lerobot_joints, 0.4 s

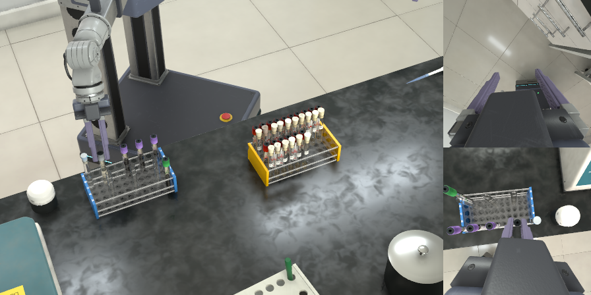R joints 77 74 74 9 -66 -22, 231 -791 101, 24 -37 -90, -84 -55 1, 16. L joints 0 157 186 0 -90 0, 792 169 77, 0 0 -100, 0 -100 0, 80. Torso joints 626. Camera 930 -1725 1284, -27 64 -72, 93 36 -2
{"right_j1.pos": 76.8, "right_j2.pos": 73.5, "right_j3.pos": 73.5, "right_j4.pos": 9.2, "right_j5.pos": -65.6, "right_j6.pos": -22.2, "right_grip.pos": 20, "left_j1.pos": 0.0, "left_j2.pos": 156.5, "left_j3.pos": 185.7, "left_j4.pos": 0.0, "left_j5.pos": -90.0, "left_j6.pos": 0.0, "left_grip.pos": 100, "t1.pos": 626.1}

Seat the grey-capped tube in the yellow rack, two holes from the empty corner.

{"right_j1.pos": 76.8, "right_j2.pos": 73.8, "right_j3.pos": 73.8, "right_j4.pos": 9.3, "right_j5.pos": -65.6, "right_j6.pos": -22.2, "right_grip.pos": 0, "left_j1.pos": 0.0, "left_j2.pos": 157.0, "left_j3.pos": 186.2, "left_j4.pos": 0.0, "left_j5.pos": -90.0, "left_j6.pos": 0.0, "left_grip.pos": 100, "t1.pos": 636.3}
